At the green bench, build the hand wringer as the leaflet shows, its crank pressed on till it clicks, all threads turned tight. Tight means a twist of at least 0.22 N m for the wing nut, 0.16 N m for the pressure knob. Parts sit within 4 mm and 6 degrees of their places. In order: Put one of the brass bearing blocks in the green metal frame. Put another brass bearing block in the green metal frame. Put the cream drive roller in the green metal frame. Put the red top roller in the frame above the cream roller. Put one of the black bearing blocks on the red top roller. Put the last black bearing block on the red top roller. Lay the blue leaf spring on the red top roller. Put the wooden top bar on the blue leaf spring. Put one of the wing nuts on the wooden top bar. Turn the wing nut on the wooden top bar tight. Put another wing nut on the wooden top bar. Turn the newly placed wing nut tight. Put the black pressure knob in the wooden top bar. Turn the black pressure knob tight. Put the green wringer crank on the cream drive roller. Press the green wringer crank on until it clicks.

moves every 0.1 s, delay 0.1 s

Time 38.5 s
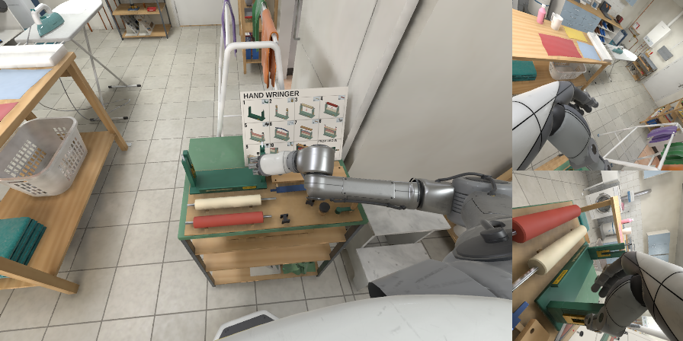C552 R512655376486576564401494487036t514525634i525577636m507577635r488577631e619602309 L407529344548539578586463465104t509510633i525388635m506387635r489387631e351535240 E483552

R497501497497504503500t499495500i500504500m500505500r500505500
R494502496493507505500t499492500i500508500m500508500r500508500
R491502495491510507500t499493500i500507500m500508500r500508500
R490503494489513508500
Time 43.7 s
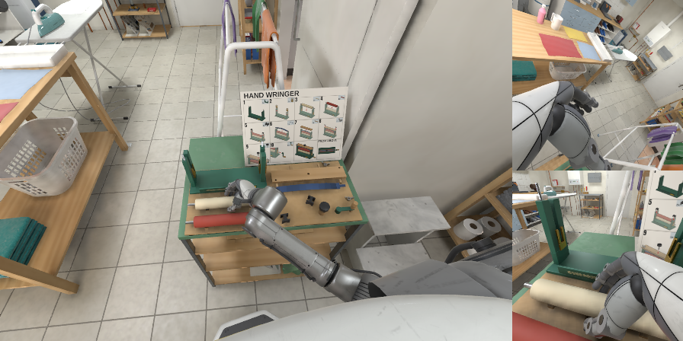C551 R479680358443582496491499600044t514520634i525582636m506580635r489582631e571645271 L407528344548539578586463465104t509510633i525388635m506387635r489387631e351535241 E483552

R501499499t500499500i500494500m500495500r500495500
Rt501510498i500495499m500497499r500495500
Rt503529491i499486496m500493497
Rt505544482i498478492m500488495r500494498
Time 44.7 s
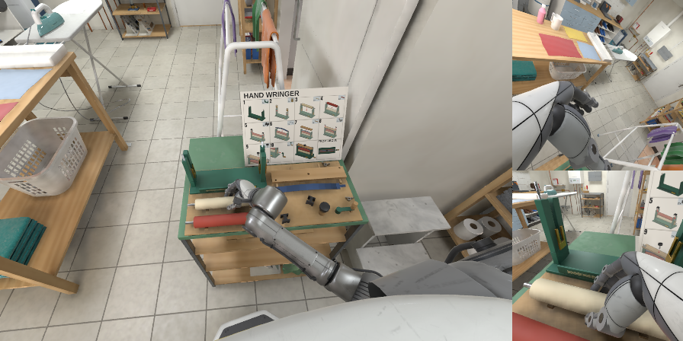C552 R479680358443582495491500600033t515526634i525575635m506576635r488574631e571645271 L407528344548539578586463465104t509510633i525388635m506387635r489387631e351535240 E483552

R501493499t502521494i498489497
R501485500t501519495i499490498m500493498
R501474501t501518495
R501463502t501521494i499489497
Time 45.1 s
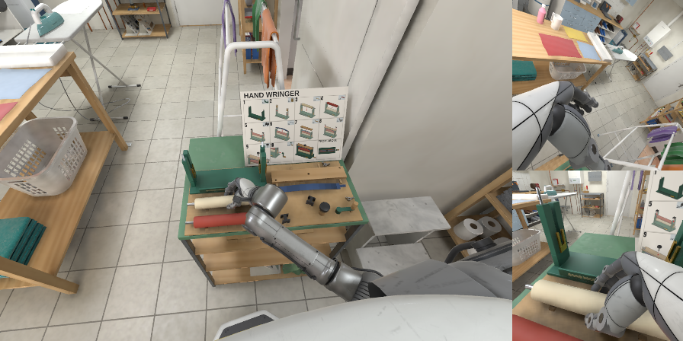C552 R479675358443582495491500600034t514525634i525575635m506576636r488574631e571645271 L407528344548539578586463465104t509510633i525388635m506387635r489387631e351535240 E483552

R501453504t502526492i499486496m500491497
R501448506t502528492i499485496
R501446509t502530491i499484496m500490497r500496499e498493529
R501445510t502530491e497491532
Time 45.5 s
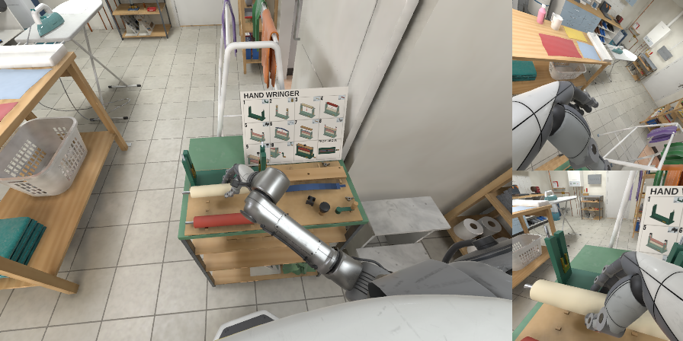C552 R479659360443582495491500600034t514525634i525575635m507576635r488574631e571644276 L407528344548539578586463465104t509510633i525388635m506387635r489387631e351535240 E483552

R501444510t502530491e494490534
R500446511t502528491i498485496e491489535
R500450514t502527492i498486496m499491497e490488537
R500460521t502525492i498487496r501497499e490486536
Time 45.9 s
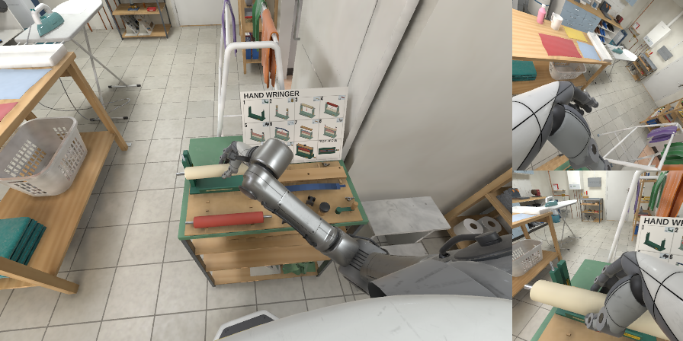C552 R478636365443582495491500600033t514525634i525575636m507576636r488574631e568639292 L407528344548539578586463465104t509510633i525388635m506387635r489387631e351535240 E483552

R500473530t502525493m500492497e492485534
R499490536t502524493e494486529
R499506537t502526493e496489521
R500516531t502526492e498494512
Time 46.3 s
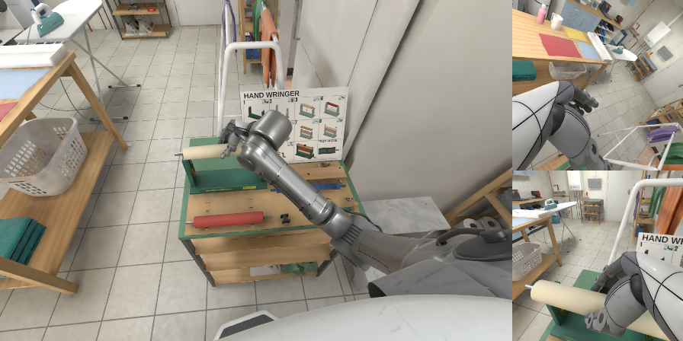C552 R478630377443582495491500600034t514525634i524575635m507576635r489574631e566635302 L407528344548539578586463466104t509510633i525388635m506387635r489387631e351535240 E483552

R501520521t502527492i499486496m500491497e499498504
R502518510t502527492e499501498
R502512502t502528492e499502496
R502506499t502528492e500502497
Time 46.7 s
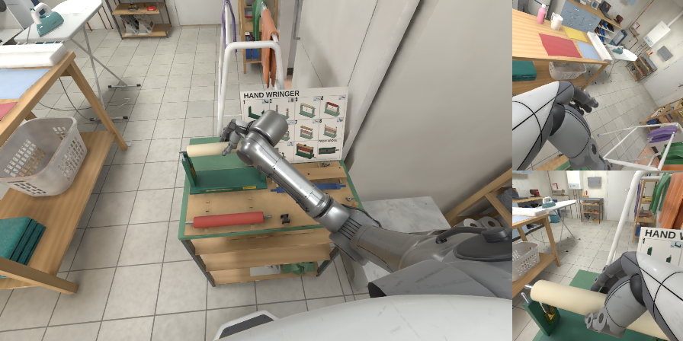C552 R477638385443582495491500600034t514525634i525575635m507576635r489574631e565634304 L407528343548539578586463465104t509510633i525388635m506387635r489387631e351535239 E483552

Rt502527492e500501500
Rt502527492
Rt502527492
Rt502527492
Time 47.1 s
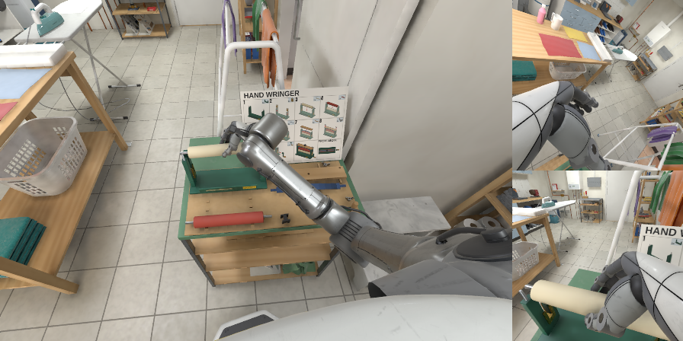C552 R477639385443582495491500600034t514525634i525575635m507576635r489574631e565634303 L407528343548539578586463465104t509510633i525388635m506387635r489387631e351535240 E483552

R501498499t502527492
R501499499500500501500t502527492
R501501499500500502500t502527492
R501504500500500503500t502527492
R501506500500500503500t502527492
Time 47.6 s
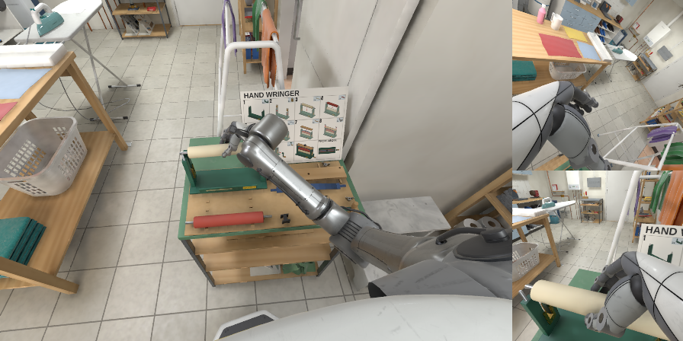C552 R477640385442582495491500600034t514525634i525575635m507576635r489574631e565634303 L407528343548539578586463465104t509510633i525388635m506387635r489387631e351535240 E483552

R501507500t502527492
R502509499500499501500t502527492
R502512499t502527492
R502518499500500501500t502527492
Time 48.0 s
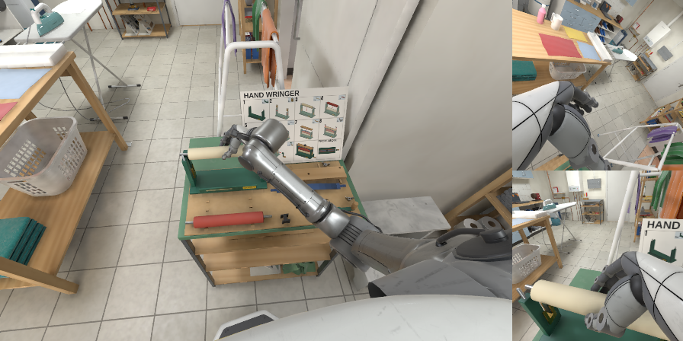C552 R477644385440580494490500599034t514525634i525575635m507576635r489574631e566636300 L407528343548539578586463465104t509510633i525388635m506387635r489387631e351535240 E483552

R501526499t502527492
R502533499t502527492r500498500
R502535499t502527492
R502531499t502527492
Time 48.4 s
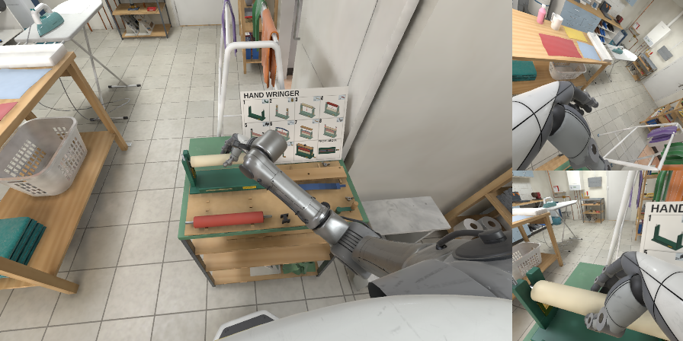C552 R477654385440580494490500600034t514525634i525574635m507576635r489574631e566637297 L407528343548539578586463465104t509510633i525388635m506387635r489387631e351535240 E483552

R502525499t502527492r500497499
R502516499t502527492
R501508499t502527492
R501502499t502527492
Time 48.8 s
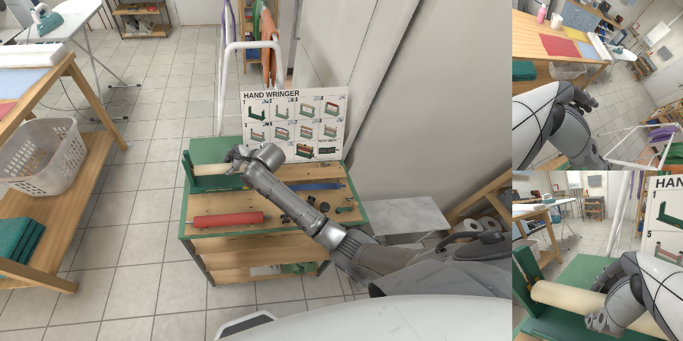C552 R477666385440580494490500600034t514525634i525574635m507576635r489574631e565639294 L407528343548539578586463465104t509510633i525388635m506387635r489387631e351535240 E483552

Rt502527492
Rt502527491
Rt502527491
Rt502528491
R501499500t501514497i500493499m500495499r500499500
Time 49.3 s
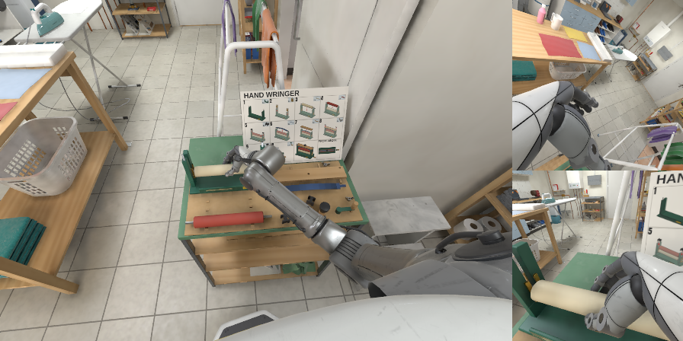C552 R477667385440580494490500600034t514525634i525575635m507576635r489574631e564639293 L407528343548539578586463465104t509510633i525388635m506387635r489387631e351535240 E483552

Rt500500501i500499500m500499500r500499500
Rt500499500i500501500m500501500r500501500
hold
Rt500501500i500501500m500501500r500502500
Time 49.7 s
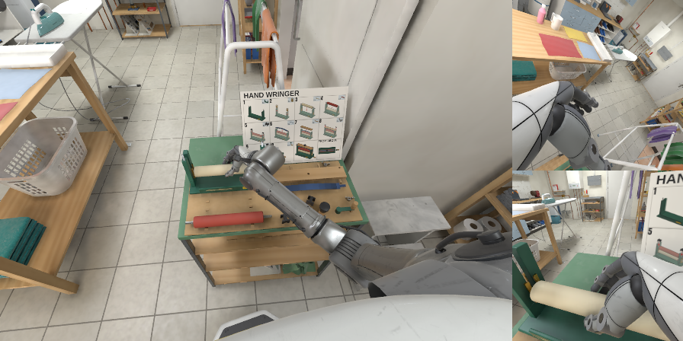C552 R477667386440579494490500600037t514523635i525576636m507577635r489574631e564639294 L407528344548539578586463465104t509510633i525388635m506387635r489387631e351535240 E483552

Rt500500499i500501500m500502500r500502500
Rt499496500i500505500m500505500r500505500
Rt499492499i500508500m500508500r500509500
Rt499494500m500506500
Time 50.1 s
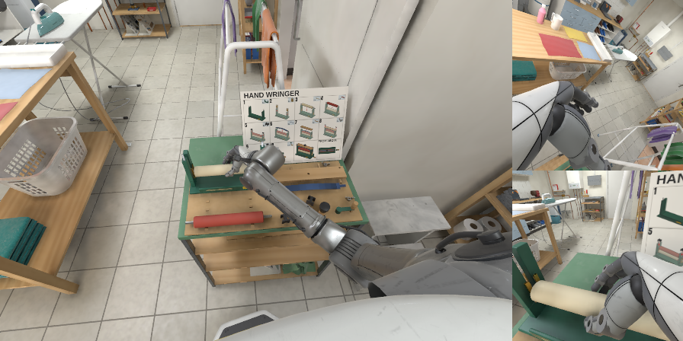C552 R477667386440580494490500600043t514521634i525579636m507580635r489578631e564639294 L407528344548539578586463465104t509510633i525388635m506387635r489387631e351535240 E483552

Rt500497500
Rr500502500
Rt500501500
R503496499
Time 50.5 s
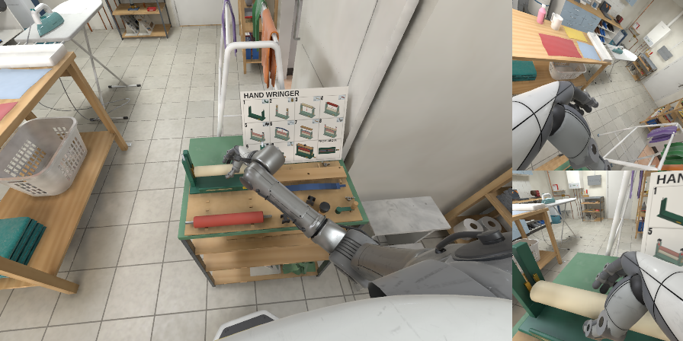C552 R477667386440580494490500600052t513516634i525584636m507585635r489585631e564639294 L407528344548539578586463465104t509510633i525388635m506387635r489387631e351535240 E483552

R504491499
R507484499e507496507
R509476500
R510474500
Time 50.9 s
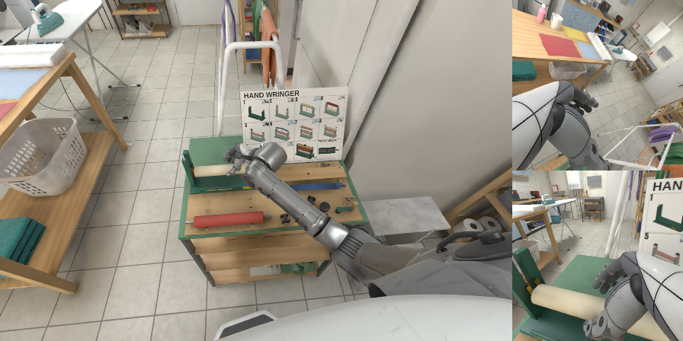C552 R478663386440580495491500600052t513517634i525584636m507585635r489585631e566639294 L407528344548539578586463465104t509510633i525388635m506387635r489387631e351535240 E483552

R508478500
R505486500
hold
hold
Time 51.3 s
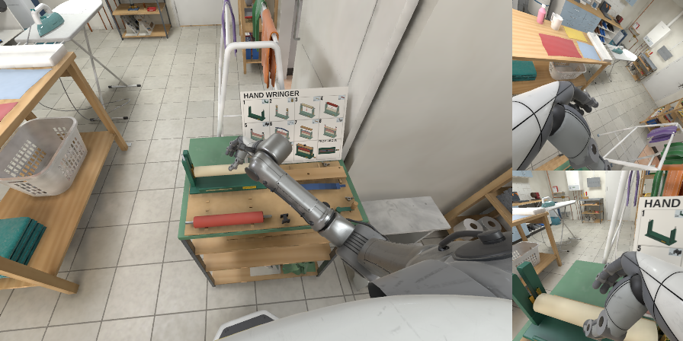C552 R481655386440580495490500600052t513517634i525584636m507585635r489585631e569637297 L407528344548539578586463465104t509510633i525388635m506387635r489387631e351535240 E483552

hold
R502499499
R502498495501500500500t500499500i500501500m500501500r500501500
R502495489502500500500
R502491477504500500500i500501500
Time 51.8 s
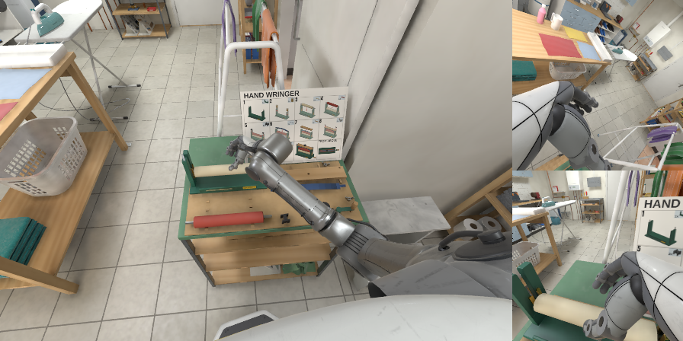C552 R481655385440580495490499600052t513516634i525585636m507585635r489586631e569638295 L407528344548539578586463465104t509510633i525388635m506387635r489387631e351535240 E483552

R503486465507500500500
R504486453509500500500
R504489446510500500500
R504496445510501500500e507512445
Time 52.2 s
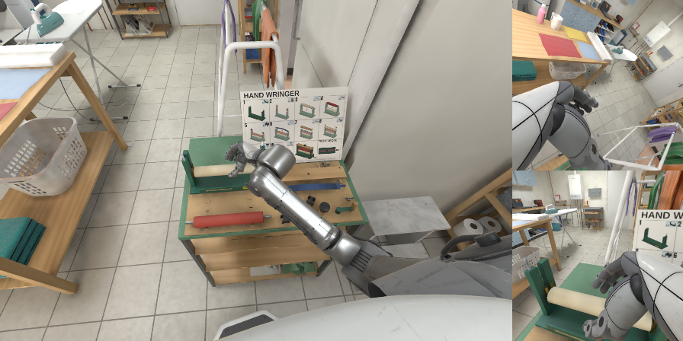C552 R482651373440580502491490599053t513516634i525585635m507586635r489586631e571642284 L407528343548539578586463465104t509510633i525388635m506387635r489387631e351535240 E483552

R504505446510500500500e506510441
R504516450510500500500e512505445
R503528456509500500500e515501449
R503536462507500500500e511498452
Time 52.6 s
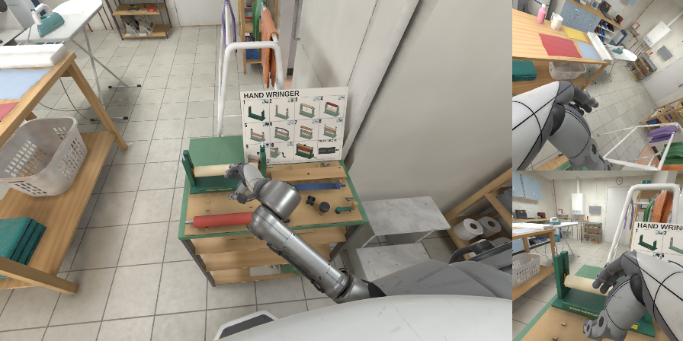C551 R483652353441579515492476597054t513516634i525585635m507586635r489586631e574646261 L407528344548539578586463465104t509510633i525388635m506387635r489387631e351535241 E483552

R502540466506499501500e508497457
R502535472505499501500e506497468
R502526480e506497481
R502515489501500500500e504498492
